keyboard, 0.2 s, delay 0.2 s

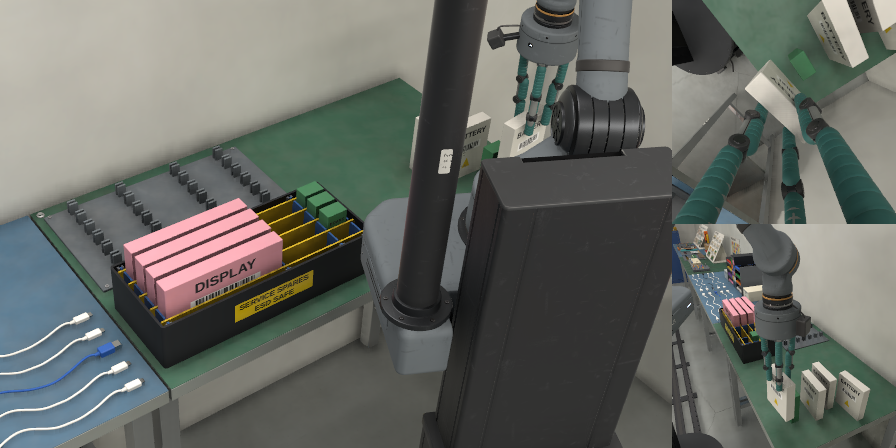R 403 1004 1515, 1 100 1, -70 0 72, 38. Base. Camera 1187, 4 64 77, 100 -6 0

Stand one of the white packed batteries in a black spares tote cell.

> a42 r23 s16 e1 x11
